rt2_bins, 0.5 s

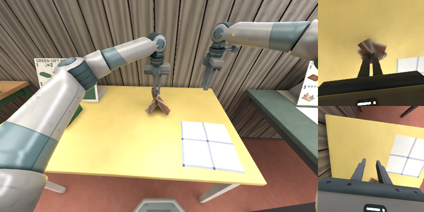R 682 -272 181, 0 0 -100, -100 8 0, 38. L 675 9 146, 0 0 -100, -7 -100 0, 10. Base. Head 0 41. Camera 140 -1 506, 75 0 -66, 0 -100 0

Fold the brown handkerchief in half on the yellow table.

0 128 128 128 128 128 128 179 128 128 132 128 128 128 246 128 128 128 128 128
